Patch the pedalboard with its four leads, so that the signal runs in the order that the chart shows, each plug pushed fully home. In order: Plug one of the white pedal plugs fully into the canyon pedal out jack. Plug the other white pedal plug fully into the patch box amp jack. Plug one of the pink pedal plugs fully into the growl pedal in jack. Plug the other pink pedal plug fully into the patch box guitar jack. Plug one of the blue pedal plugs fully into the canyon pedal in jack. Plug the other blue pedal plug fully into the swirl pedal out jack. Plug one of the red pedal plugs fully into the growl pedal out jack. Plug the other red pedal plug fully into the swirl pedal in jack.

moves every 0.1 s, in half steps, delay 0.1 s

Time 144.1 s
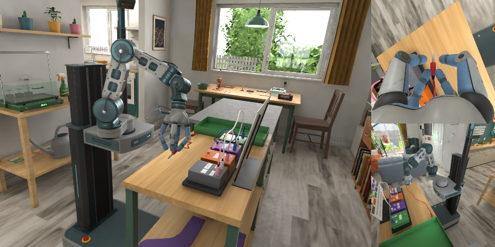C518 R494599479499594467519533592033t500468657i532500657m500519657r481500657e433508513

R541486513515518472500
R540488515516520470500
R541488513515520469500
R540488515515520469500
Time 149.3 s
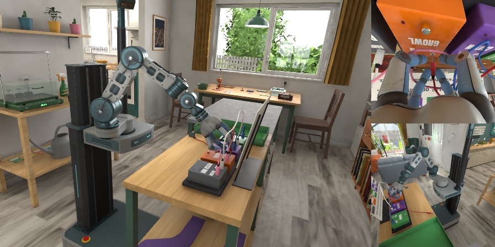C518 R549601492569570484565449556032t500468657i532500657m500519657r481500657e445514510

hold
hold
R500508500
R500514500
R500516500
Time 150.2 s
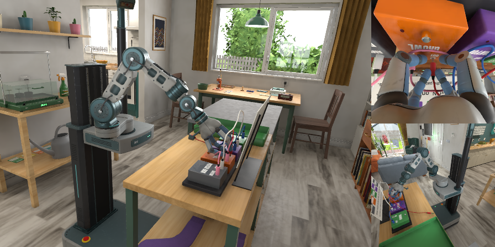C518 R549604492569570484565449556033t500468657i532500657m500519657r481500657e447515510

hold
hold
hold
Rt500502500i498500500m500507499r493500499
hold
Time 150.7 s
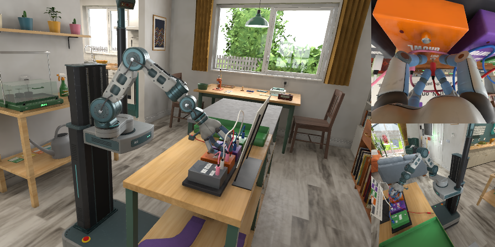C518 R549604492569570484565449556033t500468657i532500657m500519657r480500657e447515510

Rm500507499r493500499
Rm500508499r492500499
Rm500507501r493500501
Rm500504501r496500501
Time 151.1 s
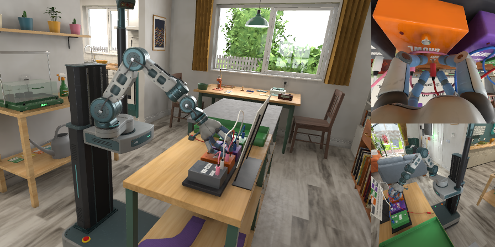C518 R549605492569570484565449556039t500470657i530500657m500528655r472500655e447515510

Rm500501502
Rr500500501
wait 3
R507482499501498507500
R513464498501498514500
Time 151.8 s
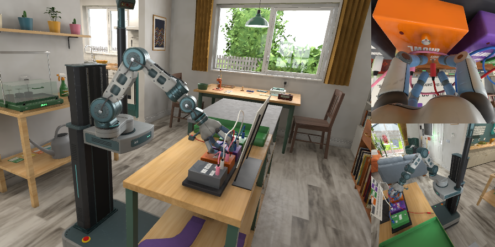C518 R549605492569570484565449556042t500470657i530500657m500530657r470500657e447515510

R516456495502498517500
R516460495503498515500
R510474499501500510500
hold
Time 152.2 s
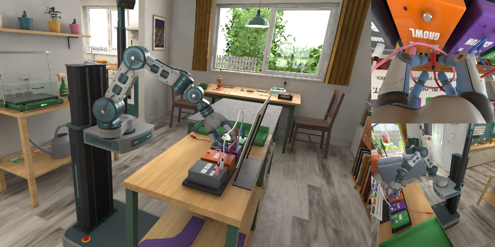C518 R552596491560578486570456556041t500470657i530500657m500530657r471500657e449514510

Rm500501500
hold
hold
hold
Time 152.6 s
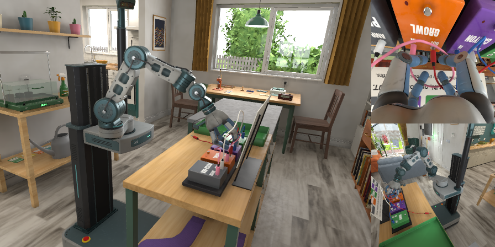C518 R552596491560579486571456556041t500470657i530500657m500530657r471500657e449514510

Rt500512502i493500501m500493501r507500501
Rt500510503
Rt500511502i493500501m500493501r507500501
Rt500513498i493500501m500493501r507500501
Ri493500500m500493500r507500500
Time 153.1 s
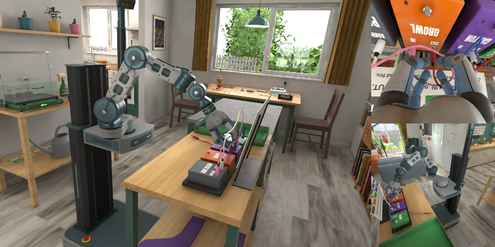C518 R552596491560579486571456556023t500481660i524500658m500523658r477500658e449514510

Ri493500500m500493500r507500500
Rt500503499i492500500m500492500r508500500
Rt500504499i491500499m500491499r508500500
Rt500506498r506500499
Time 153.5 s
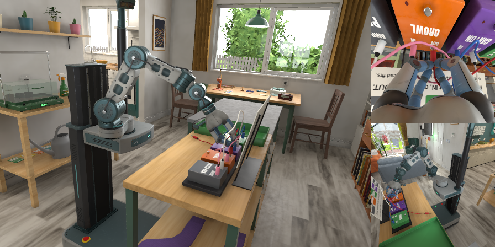C518 R552596491560579486571456556008t500489658i515500659m500516659r486500658e449514510

Rt500507497m500494498
Rt500509496
Rt500509495
Rt500505497
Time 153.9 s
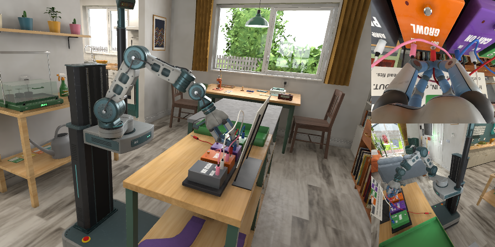C518 R552595491560579486571456556005t500490658i512500659m500514660r488500659e448514510

Rt500502499
R500504500t500501500
R498510499
R498516499t500501499
R498522499
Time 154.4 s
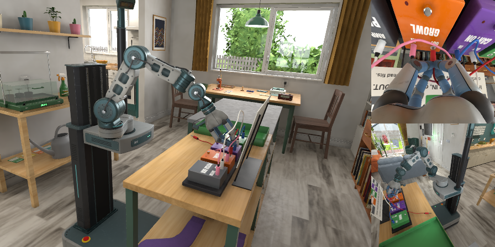C518 R552596491561578486570456556005t500491658i512500659m500514660r488500659e449514510

R500528500t500501498
R500532500t500500499i496500498
R500536500t500498500i494500497
R500532500t500497502i492500496
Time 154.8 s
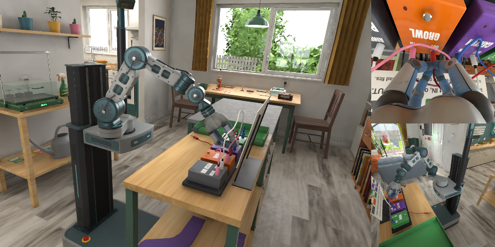C518 R552599491561578486570456556004t500492656i512500659m500514660r488500659e450514510

R498528499t500496503i491500494
Rt500495505i489500494
Rt500494506i487500493
hold
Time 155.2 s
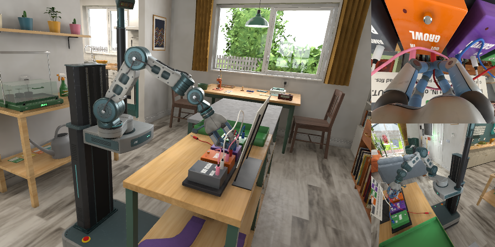C518 R552599491561578485570455556003t500494657i511500658m500515660r487500659e450514509

hold
Rt500494501i499500500
Rt500491500
R504518500t500488500
R502504501t500486503i497500499
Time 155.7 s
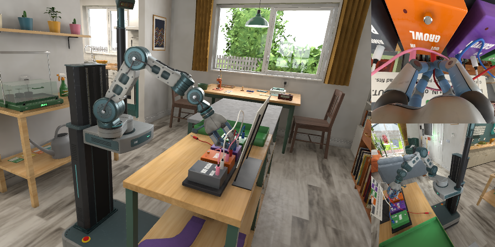C518 R552600491561578486570455556004t500492655i512500658m500515660r487500659e450515510

R501496498t500486506i495500498
R499494497t500493507i495500498
R500492500t500506501i494500497
R500494500t500510498i493500497
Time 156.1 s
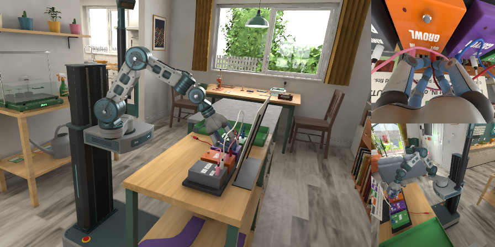C518 R552599491560579486571456556015t500480661i511500658m500514659r488500659e450514510

Rt500509497i492500496
Ri491500495
Rt500501499i499500499m500498498r501500499
Rt500488498i515500499m500511497r488500498
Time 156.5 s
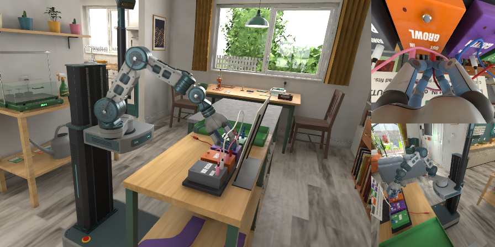C518 R552599491560579486571456556007t500487659i510500658m500514659r488500659e450514510

R498494499t500483498i519500499m500515497r483500498
R492490502t500488499m500515497r485500498
R486484504t500496500i506500500m500511498
R474470506r496500500
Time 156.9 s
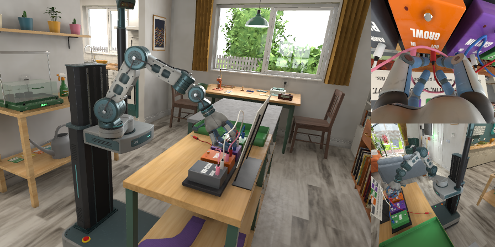C518 R551597491560579486571456556035t500473657i527500657m500527656r473500656e447513510

R463456509t500501500i498500500
R450452525505504507500t500501500m500499501r502500501
R441462550513508518500i499500500m500495502r503500501
R446476566518512526500
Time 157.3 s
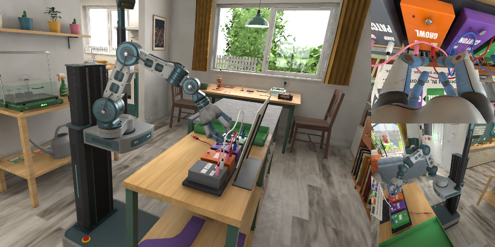C518 R542588495557581487573457553037t500474657i526500657m500531656r472500657e437509512

R455488574519514528500m500496501
R466494575520514529500
R473498574520514529500
R481500569519514528500
